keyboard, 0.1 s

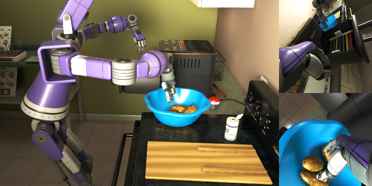R 150 588 1211, 15 89 -42, 19 39 90, 67, tips 15 5 124, 24 87 126, 7 88 125, -10 40 66. L 0 488 1791, 11 99 -5, -43 9 90, 17, tips 15 -31 124, 24 -63 125, 7 -63 125, -10 -40 66. Base. Camera 693, 0 41 91, 100 0 0

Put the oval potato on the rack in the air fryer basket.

R> d1 f5 s1
